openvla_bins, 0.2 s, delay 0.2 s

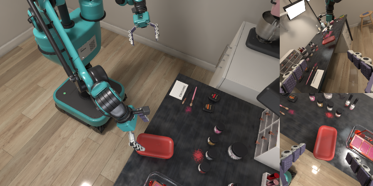R 20 171 771, 47 58 66, -15 80 -59, 116. L 25 -258 956, 11 96 -27, -97 16 20, 116. Camera 886, 5 -58 -81

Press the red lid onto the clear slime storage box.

128 128 128 128 128 128 255 128 128 128 128 128 128 255
